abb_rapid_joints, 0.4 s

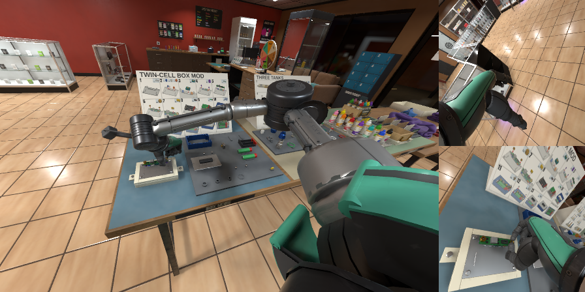R joints 110 43 -109 110 57 -92 112, 533 -193 31, 3 -5 -100, 72 -69 6, 0, tips 18 36 106, 19 56 107, 7 45 64, -10 42 57, -22 42 52. L joints 109 68 -60 106 69 -112 58, 477 360 298, 0 0 -100, -85 -53 0, 96, tips 15 12 123, 21 -106 124, 4 -106 125, -13 -107 122, -28 -104 102. Torso joints 233. Base. Head -40 30. Camera 130 -58 400, 59 -56 -59, -64 -76 9
T_ROB_R: MoveAbsJ [110.2,43.2,-108.9,110.2,57.4,-92.5,112.4], vmax, fine, tool0;
T_ROB_R: g_MoveTo 0.0;
T_ROB_R: Set_thumb [17.8,35.5,105.8];
T_ROB_R: Set_index [19.2,55.8,107.4];
T_ROB_R: Set_middle [6.6,45.1,64.0];
T_ROB_R: Set_ring [-10.4,41.7,56.6];
T_ROB_R: Set_little [-21.8,41.8,51.5];
T_ROB_L: MoveAbsJ [108.8,67.7,-60.2,106.1,68.6,-111.7,57.8], vmax, fine, tool0;
T_ROB_L: g_MoveTo 96.0;
T_ROB_L: Set_thumb [15.1,12.0,123.1];
T_ROB_L: Set_index [21.1,-105.7,124.2];
T_ROB_L: Set_middle [4.0,-106.2,125.3];
T_ROB_L: Set_ring [-12.5,-106.9,121.5];
T_ROB_L: Set_little [-28.1,-104.4,102.2];
Set_torso [232.9];
Set_base [0.0,0.0,0.0];
Set_head [-40.3,29.9];

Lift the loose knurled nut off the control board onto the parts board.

T_ROB_R: MoveAbsJ [111.2,43.4,-108.0,110.5,58.5,-93.5,110.8], vmax, fine, tool0;
T_ROB_R: Set_thumb [18.4,39.3,104.3];
T_ROB_R: Set_index [19.3,52.9,105.7];
T_ROB_R: Set_middle [6.7,44.3,64.6];
T_ROB_R: Set_ring [-10.6,41.9,56.5];
T_ROB_R: Set_little [-21.4,41.8,51.4];
